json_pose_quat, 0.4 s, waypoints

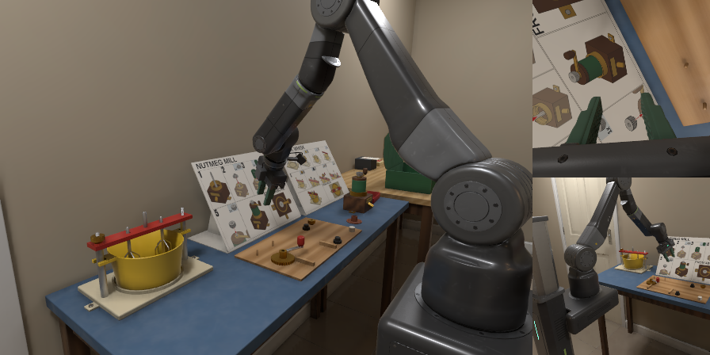R 645 -197 159, 42 -17 -89, -80 39 -45, 42. Base. Camera 33 582 434, 60 -77 -21, -79 -61 0
{"arm": {"position": [0.645, -0.197, 0.159], "rotation": [0.137, -0.518, 0.823, -0.187], "gripper": 0.042}, "base": [0.000, 0.000, 0.000]}

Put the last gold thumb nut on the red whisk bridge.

{"arm": {"position": [0.621, -0.311, 0.124], "rotation": [-0.050, -0.652, 0.731, -0.196]}}
